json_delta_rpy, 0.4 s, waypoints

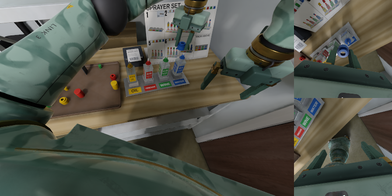R 398 -157 201, -1 0 -100, 0 -100 0, 110. L 604 2 198, -2 0 -100, -34 -94 1, 35. Base. Head 18 60. Camera 154 19 457, 48 16 -87, 31 -95 0

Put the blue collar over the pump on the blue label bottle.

{"right": {"position": {"x": 0.2, "y": 1.6, "z": -0.3}, "rotation": {"roll": 0.2, "pitch": -0.5, "yaw": 0.0}}, "left": {"position": {"x": 8.1, "y": -20.0, "z": -11.2}, "rotation": {"roll": -0.5, "pitch": -0.3, "yaw": 6.2}, "grip": 0.23}, "base": {"forward": -0.1, "left": -0.2, "turn_left": 0.0}}
